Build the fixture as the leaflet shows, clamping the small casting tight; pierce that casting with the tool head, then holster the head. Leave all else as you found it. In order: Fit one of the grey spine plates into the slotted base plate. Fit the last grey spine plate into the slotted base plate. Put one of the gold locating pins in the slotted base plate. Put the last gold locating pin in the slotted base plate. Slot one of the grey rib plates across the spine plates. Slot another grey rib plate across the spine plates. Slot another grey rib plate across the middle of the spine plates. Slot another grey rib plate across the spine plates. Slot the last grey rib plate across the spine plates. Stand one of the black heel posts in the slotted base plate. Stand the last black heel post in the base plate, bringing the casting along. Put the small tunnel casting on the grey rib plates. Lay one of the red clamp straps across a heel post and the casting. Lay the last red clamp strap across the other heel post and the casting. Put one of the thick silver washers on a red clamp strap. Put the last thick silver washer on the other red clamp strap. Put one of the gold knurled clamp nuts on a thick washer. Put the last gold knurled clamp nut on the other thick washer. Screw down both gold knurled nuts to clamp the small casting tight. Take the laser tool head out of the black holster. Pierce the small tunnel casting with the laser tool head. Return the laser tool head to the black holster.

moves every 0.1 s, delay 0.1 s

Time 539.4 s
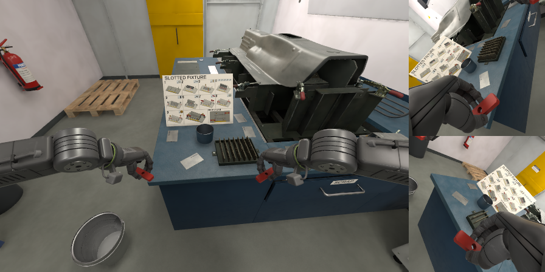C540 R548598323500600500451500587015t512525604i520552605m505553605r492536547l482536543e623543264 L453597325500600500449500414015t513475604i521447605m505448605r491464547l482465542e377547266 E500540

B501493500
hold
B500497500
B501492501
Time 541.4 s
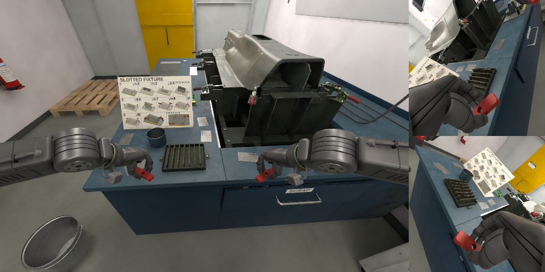C540 R548598323500600500451500587015t512525604i520552605m505553605r492536547l482536543e627543264 L454598325500600500449500414015t513475604i521447605m505448605r491464547l482465542e381547266 E500540

B510428503
B510427503
B510426503
B511426503
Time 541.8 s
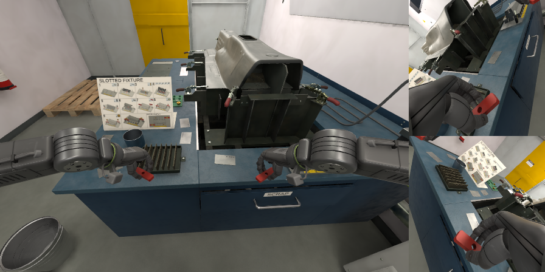C540 R548598323500600500451500587015t512525604i520552605m505553605r492536547l482536543e627543264 L454597325500600500449500414015t513475604i521447605m505448605r491464547l482465542e381547266 E500540

B511425503
B510425503
B510426503
B510427503
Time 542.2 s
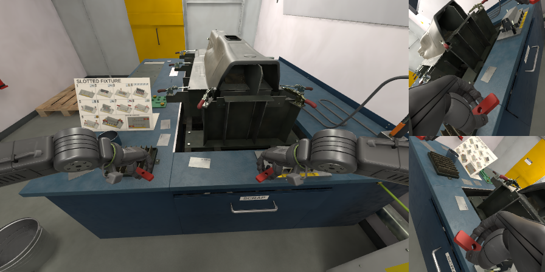C540 R548598323500600500451500587015t512525604i520552605m505553605r492536547l482536543e623543264 L454598325500600500449500414015t513475604i521447605m505448605r491464547l482465542e377547266 E500540

B510427503
B510429503
B510431503
B509433503
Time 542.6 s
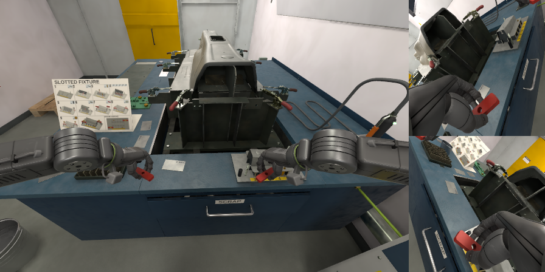C540 R548598323500600500451500587015t512525604i520552605m505553605r492536547l482536543e623543264 L454597325500600500449500414015t513475604i521447605m505448605r491464547l482465542e377547266 E500540

B508435503
B508438502
B508441502
B508445502
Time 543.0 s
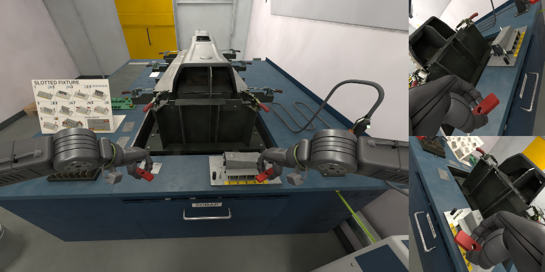C540 R548598323500600500451500587015t512525604i520552605m505553605r492536547l482536543e626543264 L454597325500600500449500414015t513475604i521447605m505448605r491464547l482465542e380547266 E500540

B507448502
B507452502
Rt502518494i498491497m501493497 B506456502
B506460502
